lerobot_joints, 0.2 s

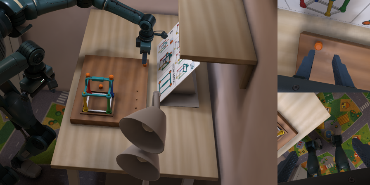R joints 113 25 -90 98 -68 97 -105, 412 -59 316, 0 0 -100, 0 -100 0, 110. L joints 92 60 -109 54 101 -77 17, 506 548 92, 0 0 -100, 42 -91 0, 36. Torso joints 332. Base. Camera 1065 -677 1262, -29 63 -72, 88 47 5
{"right_j1.pos": 113.2, "right_j2.pos": 24.9, "right_j3.pos": -89.8, "right_j4.pos": 98.3, "right_j5.pos": -67.6, "right_j6.pos": 96.6, "right_j7.pos": -105.3, "right_grip.pos": 100, "left_j1.pos": 92.1, "left_j2.pos": 60.4, "left_j3.pos": -109.4, "left_j4.pos": 54.3, "left_j5.pos": 101.2, "left_j6.pos": -76.6, "left_j7.pos": 17.4, "left_grip.pos": 33, "t1.pos": 332.4, "forward.pos": 0.0, "left.pos": 0.0, "turn_left.pos": 0.0}

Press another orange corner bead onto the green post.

{"right_j1.pos": 113.2, "right_j2.pos": 25.0, "right_j3.pos": -89.8, "right_j4.pos": 98.4, "right_j5.pos": -67.6, "right_j6.pos": 96.6, "right_j7.pos": -105.2, "right_grip.pos": 100, "left_j1.pos": 89.3, "left_j2.pos": 59.5, "left_j3.pos": -108.7, "left_j4.pos": 50.0, "left_j5.pos": 102.1, "left_j6.pos": -75.1, "left_j7.pos": 13.9, "left_grip.pos": 33, "t1.pos": 332.5, "forward.pos": -0.1, "left.pos": 0.2, "turn_left.pos": 0.0}
